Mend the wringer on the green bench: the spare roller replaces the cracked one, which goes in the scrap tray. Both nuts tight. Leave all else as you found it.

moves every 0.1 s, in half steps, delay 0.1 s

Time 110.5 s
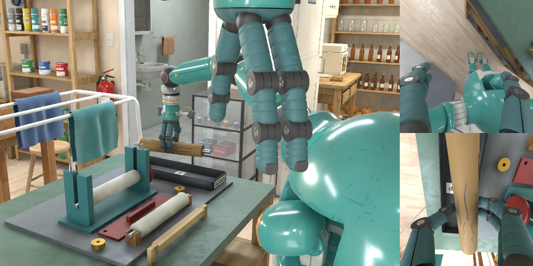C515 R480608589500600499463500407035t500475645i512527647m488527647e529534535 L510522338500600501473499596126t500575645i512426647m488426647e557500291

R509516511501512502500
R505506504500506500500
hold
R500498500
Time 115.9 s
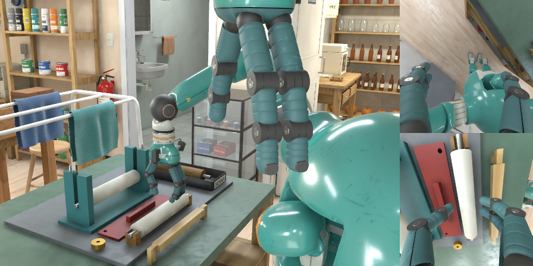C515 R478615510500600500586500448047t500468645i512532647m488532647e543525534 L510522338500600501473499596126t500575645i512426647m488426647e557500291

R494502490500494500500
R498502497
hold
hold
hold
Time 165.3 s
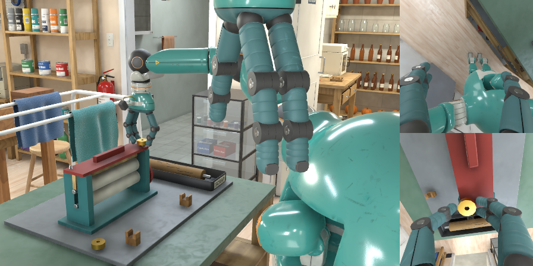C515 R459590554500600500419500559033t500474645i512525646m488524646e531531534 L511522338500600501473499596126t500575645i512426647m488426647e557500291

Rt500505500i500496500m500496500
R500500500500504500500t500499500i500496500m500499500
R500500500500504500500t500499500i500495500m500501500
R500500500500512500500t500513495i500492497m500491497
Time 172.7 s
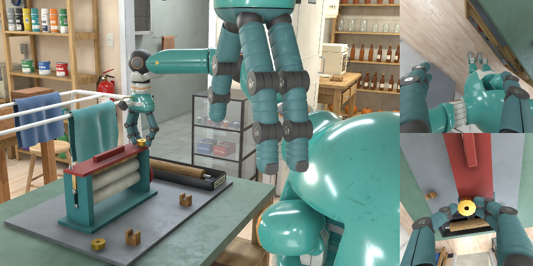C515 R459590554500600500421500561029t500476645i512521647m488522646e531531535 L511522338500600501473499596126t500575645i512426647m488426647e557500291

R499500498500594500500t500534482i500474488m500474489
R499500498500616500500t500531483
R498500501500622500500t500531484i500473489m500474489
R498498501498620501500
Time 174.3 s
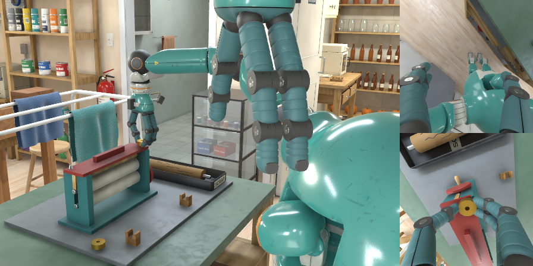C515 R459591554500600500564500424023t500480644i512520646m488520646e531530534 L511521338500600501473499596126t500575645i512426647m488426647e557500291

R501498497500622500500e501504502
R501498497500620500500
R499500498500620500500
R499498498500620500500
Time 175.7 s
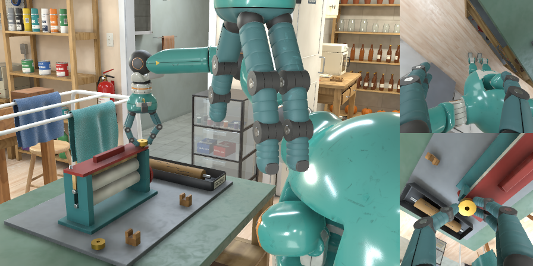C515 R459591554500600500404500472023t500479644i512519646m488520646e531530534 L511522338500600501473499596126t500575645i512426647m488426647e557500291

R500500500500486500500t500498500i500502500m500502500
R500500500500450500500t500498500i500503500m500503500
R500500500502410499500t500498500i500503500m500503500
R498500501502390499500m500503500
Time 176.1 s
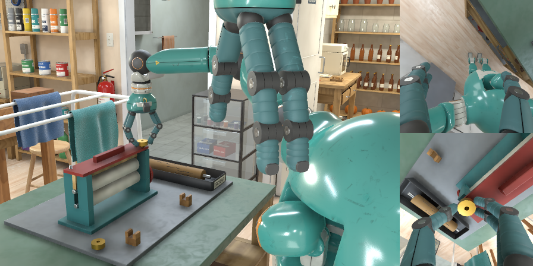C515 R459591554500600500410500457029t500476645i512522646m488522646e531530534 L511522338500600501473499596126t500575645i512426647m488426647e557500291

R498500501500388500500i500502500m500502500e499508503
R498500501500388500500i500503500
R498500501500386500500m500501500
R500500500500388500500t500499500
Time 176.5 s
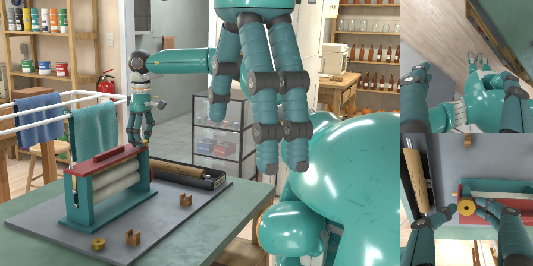C515 R459591554500600500470500405033t500475645i512524647m488525646e531531534 L511522338500600501473499596126t500575645i512426647m488426647e557500291

R499500498500388500500
R500500500501388502500t500498500m500501500
R498500501500388500500
R500500500500386500500
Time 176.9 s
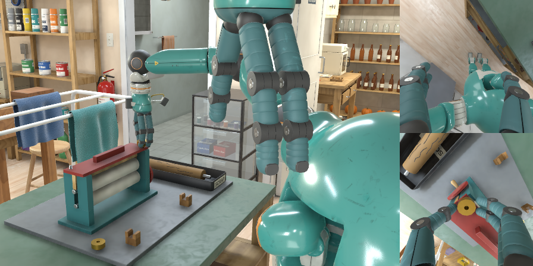C515 R459591554500600500550500414035t500474645i512526647m488526646e531531534 L511522338500600501473499596126t500575645i512426647m488426647e557500291

R499500498500386500500
R499500498501386502500
R499500498500388500500
R500500500500386500500
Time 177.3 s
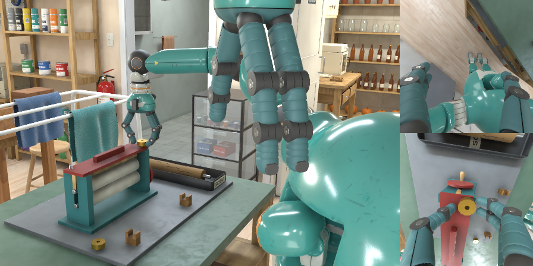C515 R458591554500600500598500479037t500473645i512526647m488526646e530531534 L511522338500600501473499596126t500575645i512426647m488426647e557500291

R500500500500386500500e499506503
R502500499501388502500
R501498497501388502500
R502500499500386500500
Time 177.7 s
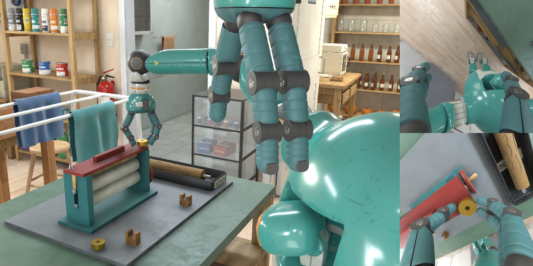C515 R458591554500600500582500558037t500473645i512526647m488526646e531531534 L511521338500600501473499596126t500575645i512426647m488426647e557500291

R500500500500386500500
R500500500500386500500
R502500499500388500500
R502500499500386500500
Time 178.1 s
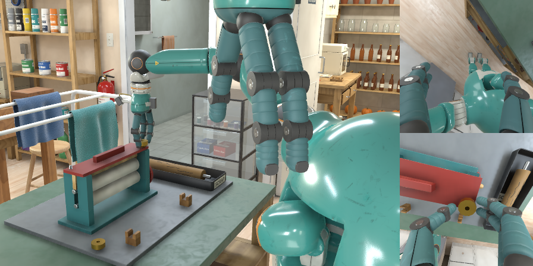C515 R459591554500600500512500599037t500473645i512526647m488526646e531531534 L511522338500600501473499596126t500575645i512426647m488426647e557500291

R501500502500388500500
R501500502500386500500
R500500500500396500500e501506502
R500500500500434500500
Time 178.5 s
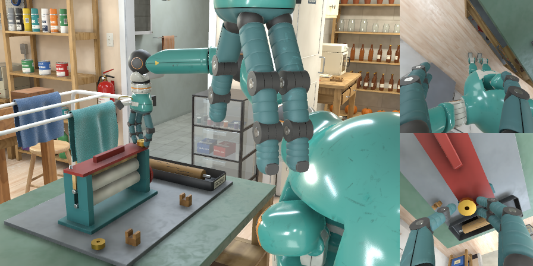C515 R459591554500600500434500575037t500473645i512526647m488526646e531531534 L511522338500600501473499596126t500575645i512426647m488426647e557500291

R500500500500474500500
hold
hold
R500500500500502500500t500503500i500496500m500497500
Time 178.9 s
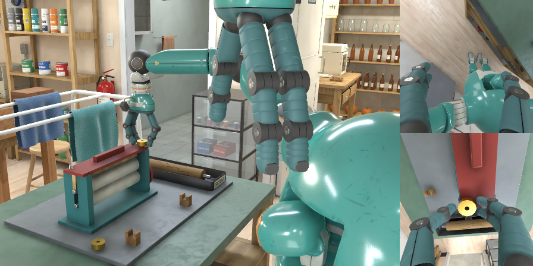C515 R459591554500600500415500553037t500473645i512526647m488526646e531532535 L511522338500600501473499596126t500575645i512426647m488426647e557500291

Rt500504500i500495500m500496500
R500500500500504500500i500495500
Rt500504500i500495500m500496500
R500500500500504500500t500504500i500495500m500496500
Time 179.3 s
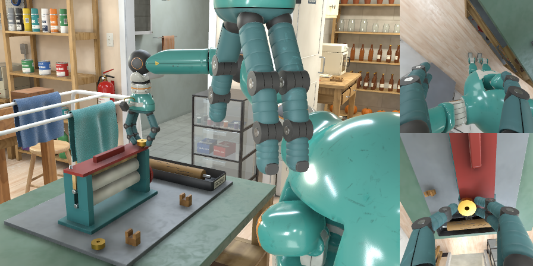C515 R459591554500600500416500555030t500476645i512522647m488523646e531531535 L511522338500600501473499596126t500575645i512426647m488426647e557500291

R500500500500512500500t500499500i500500499m500499500
R500500500500548500500t500511496i500491496m500492497
R499500498500586500500t500524489i500481492m500482493
R499500498500606500500t500533483i500474489m500474489
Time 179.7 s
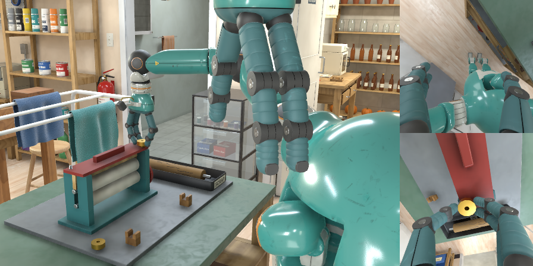C515 R459591554500600500432500573026t500478645i512520646m488521646e531531534 L511522338500600501473499596126t500575645i512426647m488426647e557500291

R499498498500610500500t500531484
R500498500500610500500t500525488i500479492m500480492
R500498500500610500500t500521491i500483494m500483494
R500498500500612500500
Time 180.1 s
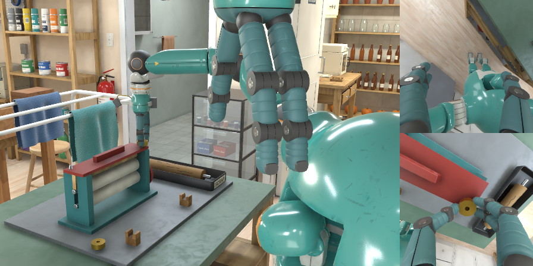C515 R459591554500600500505500600023t500479644i512519645m488520645e531531534 L510522338500600501473499596126t500575645i512426647m488426647e557500291

R500498500500612500500
R500498500500610500500
R500498500500610500500e501506502
R500498500500610500500
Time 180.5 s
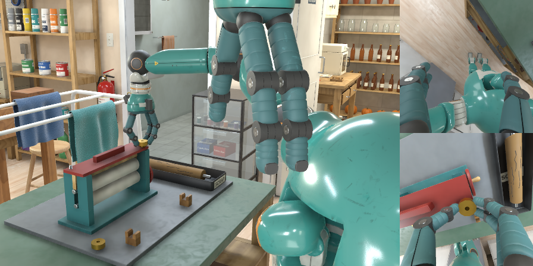C515 R459591554500600500577500564024t500479644i512520646m488520646e531531534 L510522338500600501473499596126t500575645i512426647m488426647e557500291

R500498500498610501500t500523490i500481493m500482493
R500498500500612500500t500526488i500478492m500479492
R500498500500612500500t500521491i500482494m500483494
R499498498500612500500
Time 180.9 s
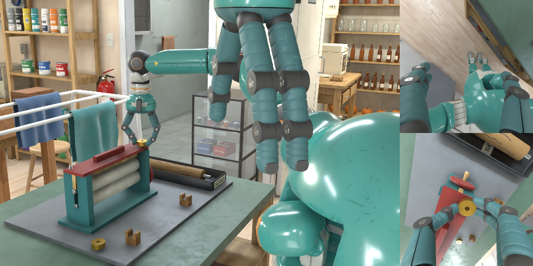C515 R459591554500600500599500488024t500479644i512519646m488520646e530531534 L511521338500600501473499596126t500575645i512426647m488426647e557500291

R499498498500610500500
R500498500500610500500t500523490i500481493m500482493
R500498500500612500500t500526488i500478492m500479492
R501498497500610500500t500529485i500476490m500477490
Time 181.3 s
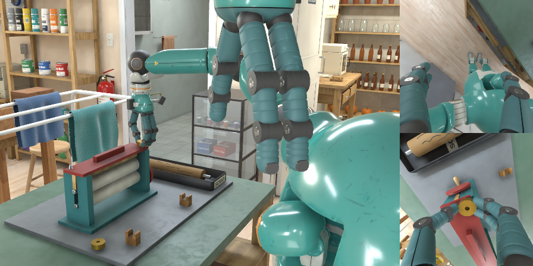C515 R459591554501600500559500419024t500479644i512520646m488520646e530531534 L511521338500600501473499596126t500575645i512426647m488426647e557500291

R499498498501610502500t500526488i500479492m500479492
R499498498501612502500t500529486i500477491m500477491
R499498498500608500500t500530485i500475490m500476490e501504502
R499498498498596501500
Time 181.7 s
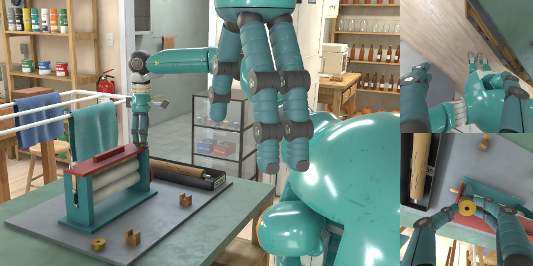C515 R459591554500600500482501402023t500479644i512519646m488520646e531530534 L511521338500600501473499596126t500575645i512426647m488426647e557500291

R499498498500580500500t500528486i500477491m500478491
R499498498500572500500t500529486m500477491
R499498498500572500500t500530485i500476490m500476490
R500498500500572500500
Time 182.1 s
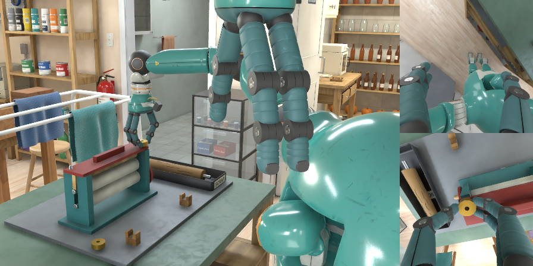C515 R459591554500600500430500428023t500479644i512519646m488520646e531530534 L511522338500600501473499596126t500575645i512426647m488426647e557500291

R500498500500566500500
R499498498500542500500t500528486i500477491m500478491
Rt500523490i500482493m500482493
Rt500526488i500480492m500480492
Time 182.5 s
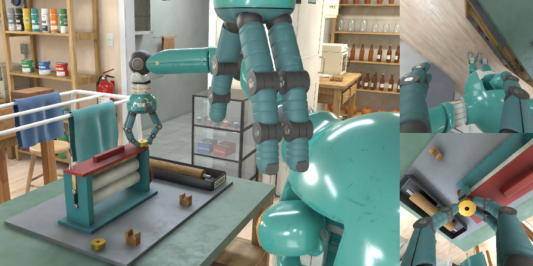C515 R459591554500600500409500459023t500479644i512519646m488520646e531530534 L511522338500600501473499596126t500575645i512426647m488426647e557500291

Rt500529485i500477490m500477490
R500498500500506500500t500531485i500476490m500476490
R500498500500524500500
R500498500502542499500
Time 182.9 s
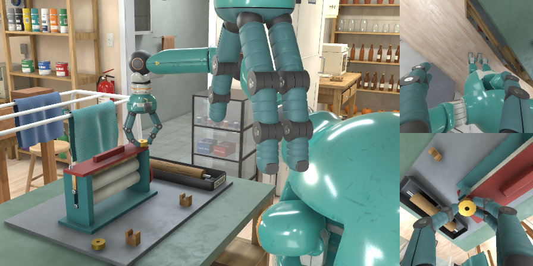C515 R459591554500600500407500462023t500479644i512519646m488520646e531530534 L511522338500600501473499596126t500575645i512426647m488426647e557500291

R500498500502532499500
R498498501500514500500
hold
hold
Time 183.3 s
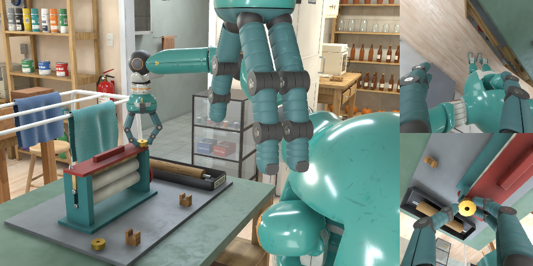C515 R459591554500600500402500479023t500479644i512518646m488520646e531530534 L511522338500600501473499596126t500575645i512426647m488426647e557500291

Rt500516494i500488496m500487496
Rt500499500i500499500m500499500
Rt500499500i500501500m500501500
Rt500498500i500503500m500503500
Rt500498500i500504500m500504500
Rt500493500i500510500m500508500
Rt500491500i500511500m500508500
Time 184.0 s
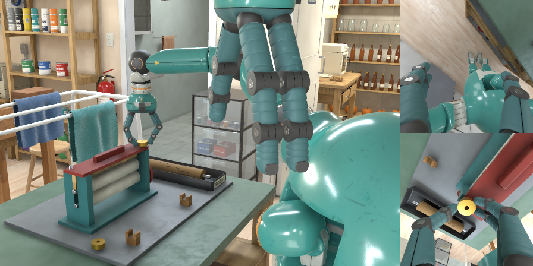C515 R459591554500600500402500480030t500476645i512522646m488523646e531530534 L511522338500600501473499596126t500575645i512426647m488426647e557500291

Rt500494500i500508500
Ri500503500
hold
hold
hold
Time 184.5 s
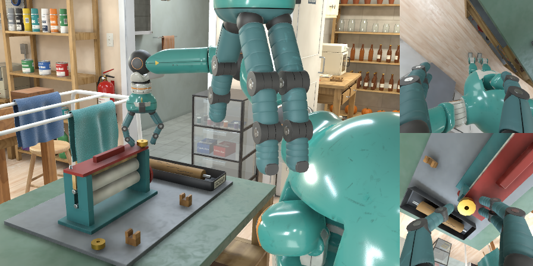C515 R459591554500600500402500480046t500468645i512531647m488531646e531530534 L511522338500600501473499596126t500575645i512426647m488426647e557500291

R500492500
R502480499
R498468485500490500500
R493462463500476500500
R485470433500456500500
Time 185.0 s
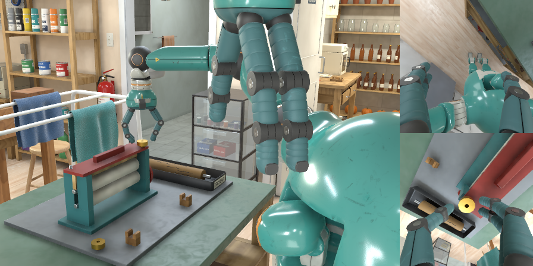C515 R459587553500600500403500477046t500468645i512531647m488531646e531530534 L511522338500600501473499596126t500575645i512426647m488426647e557500291

R479486406500438500500
R478496391500428500500
R476500387500426500500
R476500387500426500500
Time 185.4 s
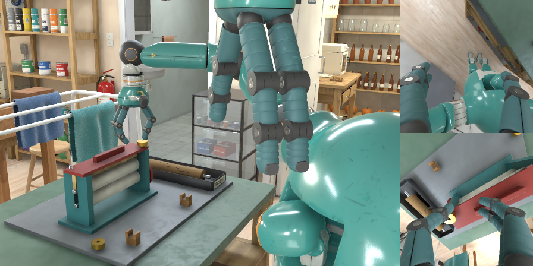C515 R455583535500600500420500440046t500468645i512531647m488531646e529530533 L511522338500600501473499596126t500575645i512426647m488426647e557500291

R476500387500426500500
R477500386500426500500
R477502386499426498500
R478514391497422499500e443510477
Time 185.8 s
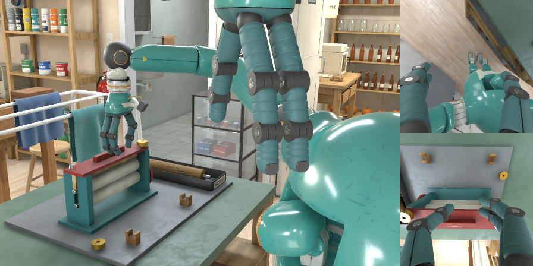C515 R450583510500600501464501407046t500468645i512531647m488531646e521532531 L511522338500600501473499596126t500575645i512426647m488426647e557500291

R477536398498418501500
R481560414500418500500
R488588433500420500500
R489598449498422501500
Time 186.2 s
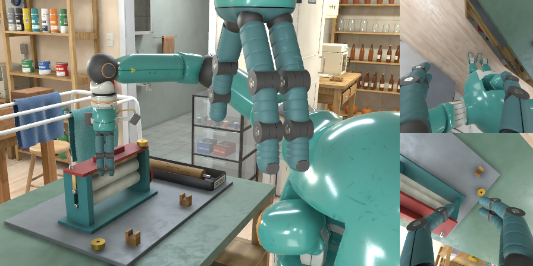C515 R445590488500600501523501403046t500468645i512531647m488531646e509535527 L511522338500600501473499596126t500575645i512426647m488426647e557500291

R492606457498424501500
R492602461500428500500e465530483
R493590467500438500500
R494566473498452501500
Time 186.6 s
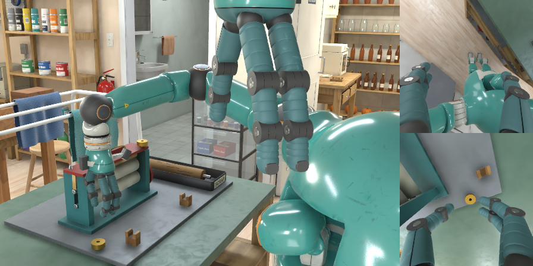C515 R443612479501600500572500430046t500468645i512531647m488531646e501542523 L511522338500600501473499596126t500575645i512426647m488426647e557500291

R496542484498470501500
R499522494501484502500
R501512497
R499504498500498500500
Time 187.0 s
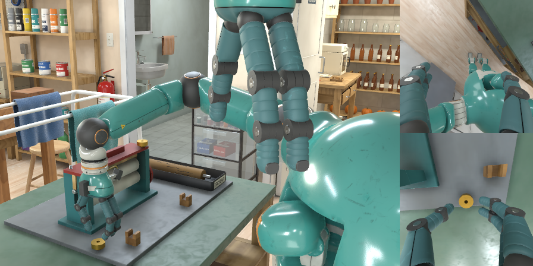C515 R442623475500600500587500451046t500468645i512531647m488531646e498546521 L511521338500600501473499596126t500575645i512426647m488426647e557500291

hold
hold
hold
R498506501
R497516499
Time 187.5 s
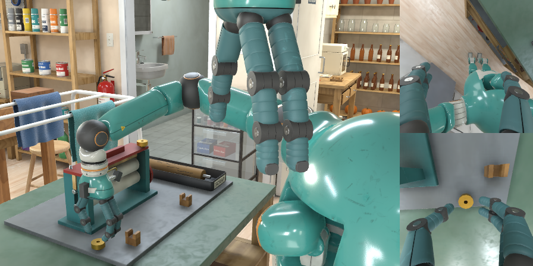C515 R442623474500600500588500452046t500468645i512531647m488531646e497547521 L511522338500600501473499596126t500575645i512426647m488426647e557500291

R496526497
R496530497
R499528498
R500520500
